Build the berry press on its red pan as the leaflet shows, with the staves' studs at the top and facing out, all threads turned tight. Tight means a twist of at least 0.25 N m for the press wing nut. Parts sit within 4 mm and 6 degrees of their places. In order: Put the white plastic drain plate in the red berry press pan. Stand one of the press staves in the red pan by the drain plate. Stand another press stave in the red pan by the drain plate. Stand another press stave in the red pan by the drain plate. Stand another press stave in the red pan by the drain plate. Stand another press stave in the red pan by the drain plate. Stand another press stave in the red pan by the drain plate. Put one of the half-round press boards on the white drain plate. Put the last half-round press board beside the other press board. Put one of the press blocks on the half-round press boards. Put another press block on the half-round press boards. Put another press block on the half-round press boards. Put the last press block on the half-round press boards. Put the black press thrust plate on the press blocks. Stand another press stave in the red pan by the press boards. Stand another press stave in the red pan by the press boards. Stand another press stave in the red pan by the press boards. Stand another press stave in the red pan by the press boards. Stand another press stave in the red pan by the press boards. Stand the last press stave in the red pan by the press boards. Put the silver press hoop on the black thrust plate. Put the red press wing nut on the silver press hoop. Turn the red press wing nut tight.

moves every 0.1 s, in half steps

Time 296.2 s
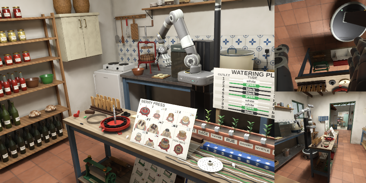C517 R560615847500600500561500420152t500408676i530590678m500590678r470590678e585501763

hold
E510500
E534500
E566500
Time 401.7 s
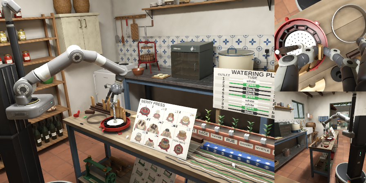C517 R439659683464592488468500595005t500485675i530595676m500514678r470602674e394548640

R500508500501502498500
R497518501501504498500
R498520499
R500516500
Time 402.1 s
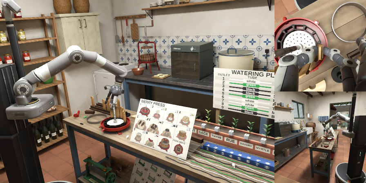C517 R439662683464593489470500595005t500485675i530595676m500514678r470602674e395549639

R501518498
R502520496
R503520495
R502518492
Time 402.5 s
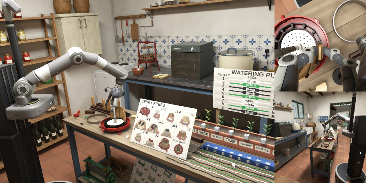C517 R439665682464593489470500595005t500485675i530595676m500514678r470602674e396551639

R501512494
hold
hold
Rt500513495m500479491r500503498
Rt500499500m500499500r500501500
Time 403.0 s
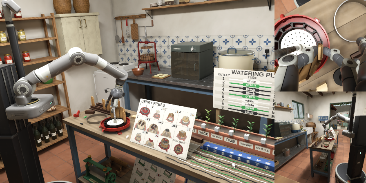C517 R439667682464593489470500595005t500485675i530595676m500514678r470601674e396552639

Rt500498500m500501500
Rt500498500m500502500
Rt500497500m500503500
Rt500494500i500509496m500506500r500507496
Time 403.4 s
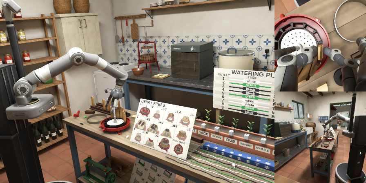C517 R439668682464593489470500595011t500482676i530595676m500517678r470602674e396552639

Rt500494500i500517491r500513491
Ri500518489r500511492
Ri500515490m500501500r500510492
Ri500513490r500512491
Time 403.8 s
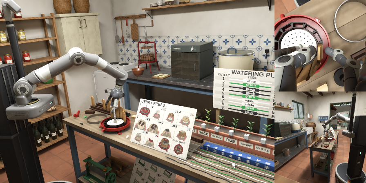C517 R439668682464593489470500595021t500477676i530613666m500522678r470614666e396552639

Ri500510492r500510492
Ri500507494r500507494
R500486500
R500466500
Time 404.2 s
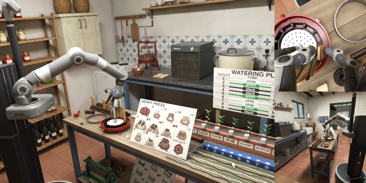C517 R439666682464593489470500595022t500476676i530624658m500522678r470624658e396551639

R500448500
R500440500
R494446506500502500500
R489460517500506500500
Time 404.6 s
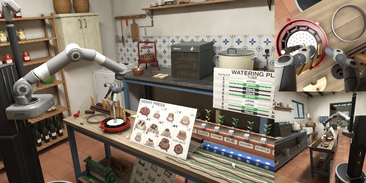C517 R439655682465593489471500596022t500476676i530624657m500522678r470624657e393544638

R482476529500510500500
R477490538499512502500
R468498551499516502500
R457502570500522500500
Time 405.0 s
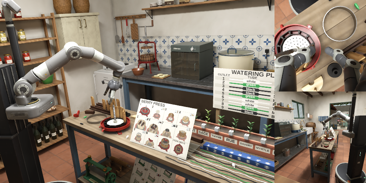C517 R434651691463593492480500598022t500476676i530624657m500522678r470624657e390542641

R446502586500528500500
R438504596500532500500
R436504600501534498500
R436504600503534499500
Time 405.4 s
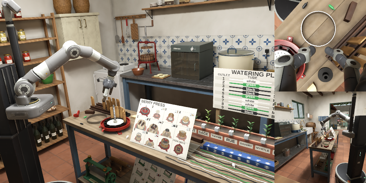C517 R421652712463593500504501600022t500476676i530624657m500522678r470624657e387540648

R435504601502532501500
R437504602502532501500
R437504602503534499500
R435504601503534499500
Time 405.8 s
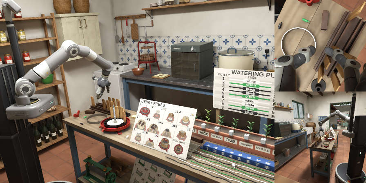C517 R407653735464593510529501596022t500476676i530624657m500522678r470624657e382540658

R434502599503534499500
R435504601503534499500
R438504600503532499500
R440504597503532499500
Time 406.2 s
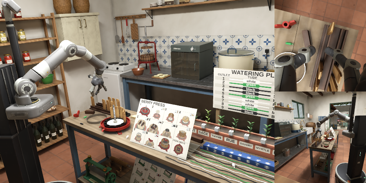C517 R392654758468593519553501585022t500476676i530624657m500522678r470624657e375541668

R448504581503528499500
R463502559501520498500
R479500534501512498500
R492500514
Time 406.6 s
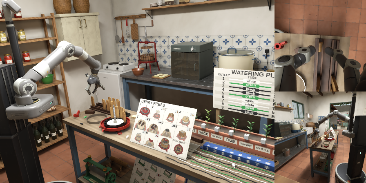C517 R384655772472593523566501575022t500476676i530624657m500522678r470624657e369542676

hold
hold
hold
R499522497502500501500
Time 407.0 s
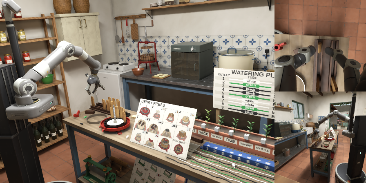C517 R384655772472593524566500575022t500476676i530624657m500522678r470624657e369542676

R499546497
R501556498502500501500
R500552500
R498544499
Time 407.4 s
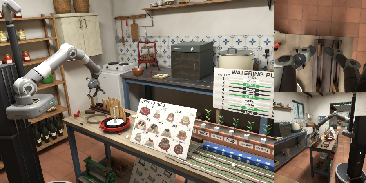C517 R384666772471593525566500575022t500476676i530624657m500522678r470624657e372548678

R500536500
R500520500
R500506500
hold
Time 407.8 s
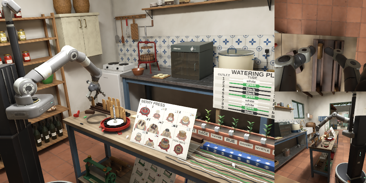C517 R383671772471593525566500575022t500476676i530624657m500522678r470624657e373551679

hold
Rt500504500m500495500
Rm500494500
Rt500504500m500494500
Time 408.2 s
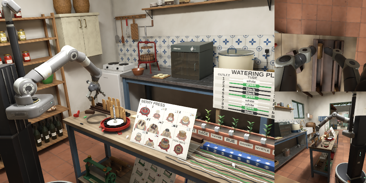C517 R384671772472593525566500575016t500479676i530624657m500518678r470624657e373551679

Rt500504500m500494499
Rt500504500m500494499
Rt500504500m500495500
Rt500504498m500493497r500499501
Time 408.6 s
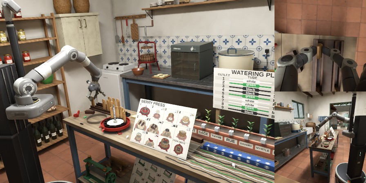C517 R384671772472593525566500575009t500482676i530624657m500514679r470624657e373551679

Rt500513494i500495505m500478489r500495505
Rt500522489i500493506m500466480r500493506
Rt500524488i500493506m500464478r500493506
R501500498501500498500t500524488i500492506m500463478r500492506
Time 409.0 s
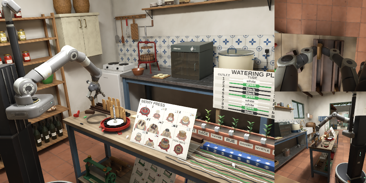C517 R384671772472593525566500575005t500483675i530619662m500512677r470619662e373551679

R499500497505502496500i500492506r500492506
R497498496508504493500i500492506r500492506
R498490499507504495500i500492505r500492505
R500482500i500493504r500493505
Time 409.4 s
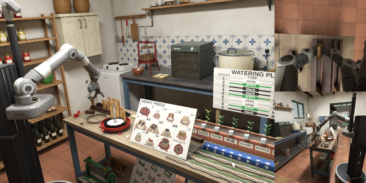C517 R383670772476592530568494573005t500484675i530609669m500512677r470609669e373547677

R500480500
R500482500i500494503r500496502
R500480500i500494503r500502499
R501478498i500494503r500502498
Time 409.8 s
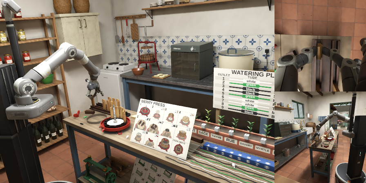C517 R384666772476592530568494573005t500484675i530601673m500512677r470604673e372545676

R502466492500496500500i500495502r500499500
R507456483500492500500
R519458465499482502500i500496501r500495502
R528468445497472501500i500498501r500495502
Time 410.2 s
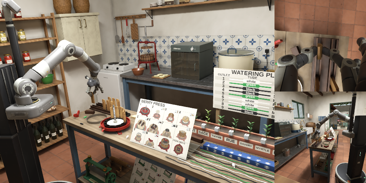C517 R385658768474592528562494578005t500484675i530596676m500512677r470602673e372540671

R540482428497466501500r500495502
R544492417499460502500r500494503
R551496403499452502500
R554498393496446503500
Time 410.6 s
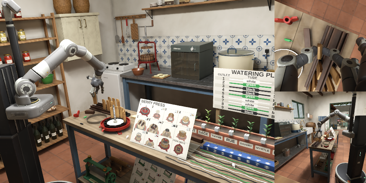C517 R395655749467592519535494593005t500484675i530595676m500512677r470595676e379539662

R557498388495446502500
R557496388496446500500
R557496388496444500500
R557496388495444502500
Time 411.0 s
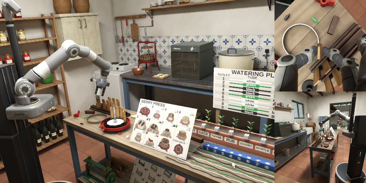C517 R407654724463593502494496600005t500484675i530595676m500512677r470594677e385540652

R556496389496444500500
R556498389496444500500
R555496388496446500500
R554496390496446500500
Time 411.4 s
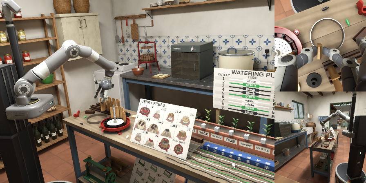C517 R419653699466593485454497589005t500484675i530595676m500512677r470594677e387539645

R546496404496454498500
R537500424496462498500
R528504440496470500500
R522510455496478500500
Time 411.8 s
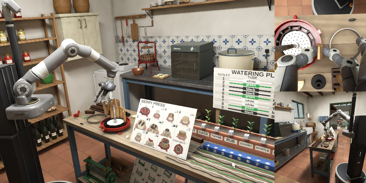C517 R428653681472593474430499571005t500484675i530595676m500512677r470594677e387537640

R514524471498486499500
R506532485498492499500
R503522495
hold
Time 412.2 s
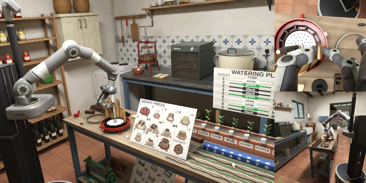C517 R430658677474592471425499566005t500484675i530595676m500512677r470594677e389539640

hold
hold
R498510499503502499500
R498522499504504497500
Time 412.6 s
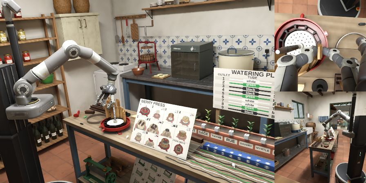C517 R430659677475592472425500566005t500484675i530595676m500512677r470594677e389539639

R501524498501504498500
R501522498
R501526498
R502526496
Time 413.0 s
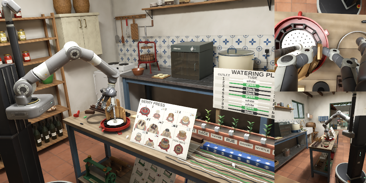C517 R430665677475593473426500568005t500484675i530595676m500512677r470594677e391542639

R504516497
hold
hold
hold
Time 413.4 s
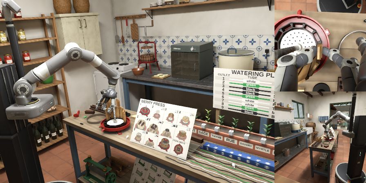C517 R430667677475593473426500568005t500484675i530595676m500512677r470594677e392544640

Rt500512495m500480491
Rt500499500m500499500
Rt500498500m500501500
Rt500498500m500502500
Rt500497500m500503500
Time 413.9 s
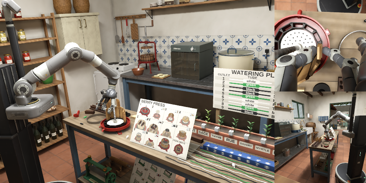C517 R431667676475593473426500568010t500481675i530595676m500514678r470594677e392543639

Rt500492500i500509496m500510500r500509496
Rt500490500i500517491m500511500r500517491
Rt500494501i500520488m500508500r500518489
Ri500519487r500515490
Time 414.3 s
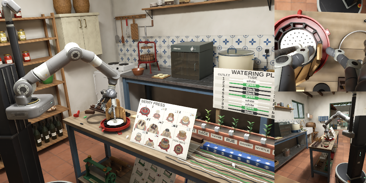C517 R430667676475593473426500568029t500473675i530612667m500525678r470611668e392543640

Ri500514490r500514490
Ri500508493r500511491
Ri500504497r500507494
R500486500i500504496
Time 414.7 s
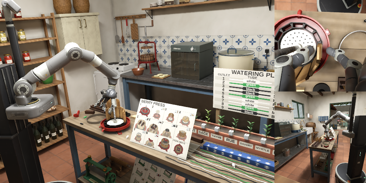C517 R430667676475593473426500568029t500473676i530622660m500525678r470623658e392543640

R500464500i500504496r500502498
R500444500i500502498
R498436499
R499424493500506500500
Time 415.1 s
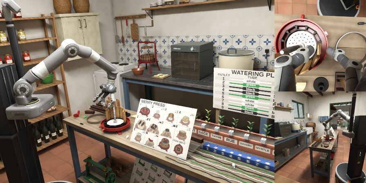C517 R430656677475593473426500567029t500473676i530625657m500525678r470624657e388537638

R499408486501516498500
R496394470504530497500
R493390455506546494500
R491394442507560492500
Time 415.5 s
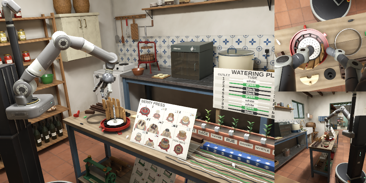C517 R430634671474595482443500582029t500473676i530625657m500525678r470624657e378523630

R488400434506570489500
R490416440503566490500
R491440454503552495500
R497466473502530496500
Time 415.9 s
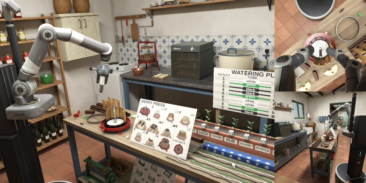C517 R427615658477597498490499599029t500473676i530625657m500525678r470624657e362510620

R500488488500512500500
hold
hold
hold
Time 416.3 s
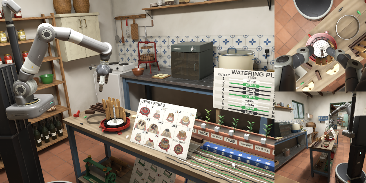C517 R427614657476597499493499600029t500473676i530625657m500525678r470624657e361509619

B500500497
B500500487
R500500500 B500500473
R502500496 B500500460
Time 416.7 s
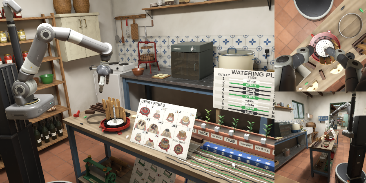C517 R429614650476597500498500600029t500473676i530625657m500525678r470624657e361509617

B500500448
B500500439
R499500497 B500500433
B500500429
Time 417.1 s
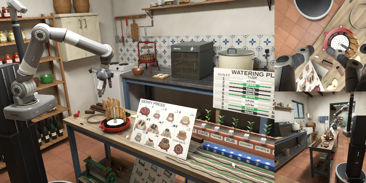C517 R432614623477597505517499598029t500473676i530625657m500525678r470624657e359509605

B500500428
B500500430
B500500435
B500500443
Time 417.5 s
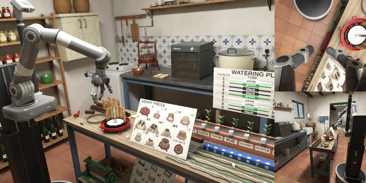C517 R430614594478597510538499593029t500473676i530625657m500525678r470624657e354509591

B500500453
B500500464
R500500502 B500500477
hold
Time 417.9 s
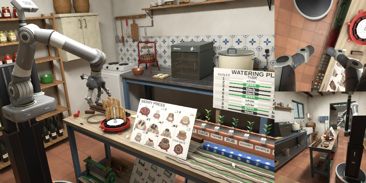C517 R427614581479597512546499589029t500473676i530625657m500525678r470624657e351509585

R500498504 B504500499
B512500501
B520500501
R504504496 B527500501
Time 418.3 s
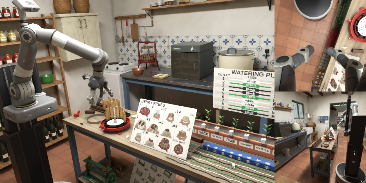C517 R432614578479597512546499589029t500473676i530625657m500525678r470624657e354509582

B534500500
B541500500
B548500500
B553500500
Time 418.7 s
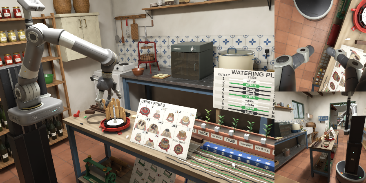C517 R447614566479597511546499589029t500473676i530625657m500525678r470624657e368509570

B558500500
B562500500
B565500500
B568500500
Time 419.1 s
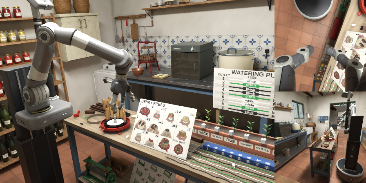C517 R468614547479597512546499589029t500473676i530625657m500525678r470624657e389509552

B569500500
B569500500
B569500500
B568500500
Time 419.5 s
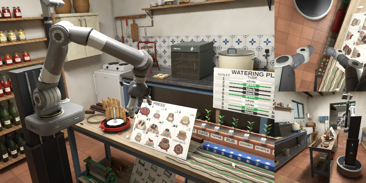C517 R492614527479597512546499589029t500473676i530625657m500525678r470624657e412509532

B565500500
B561500500
B557500500
B552500500
